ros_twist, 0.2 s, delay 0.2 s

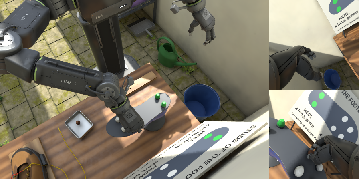R 592 -167 194, 1 0 -100, 98 19 1, 7, tips 18 28 104, 21 51 106, 4 43 104, -9 36 47, -18 35 43. L 449 205 286, 0 0 -100, -95 -32 0, 53, tips 13 -7 104, 20 -72 106, 5 -72 105, -8 -34 55, -18 -33 50. Base. Camera 762 -245 864, -39 20 -90, 52 86 -4

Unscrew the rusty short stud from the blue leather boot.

right_twist: {linear: {x: 0.002, y: -0.001, z: 0.004}, angular: {x: -0.02, y: -0.01, z: 0.64}}
right_gripper: {position: 0.000}
right_thumb: {thumb_x: 0.000, thumb_y: 0.000, thumb_z: 0.000}
right_index: {index_x: 0.000, index_y: 0.000, index_z: 0.000}
right_middle: {middle_x: 0.000, middle_y: 0.000, middle_z: 0.000}
right_ring: {ring_x: 0.000, ring_y: 0.000, ring_z: 0.000}
right_little: {little_x: 0.000, little_y: 0.000, little_z: 0.000}
left_twist: {linear: {x: 0.000, y: 0.000, z: 0.000}, angular: {x: 0.00, y: 0.00, z: 0.00}}
left_gripper: {position: 0.053}
left_thumb: {thumb_x: 0.000, thumb_y: 0.000, thumb_z: 0.000}
left_index: {index_x: 0.000, index_y: 0.000, index_z: 0.000}
left_middle: {middle_x: 0.000, middle_y: 0.000, middle_z: 0.000}
left_ring: {ring_x: 0.000, ring_y: 0.000, ring_z: 0.000}
left_little: {little_x: 0.000, little_y: 0.000, little_z: 0.000}
cmd_vel: {linear: {x: 0.000, y: 0.000}, angular: {z: 0.00}}
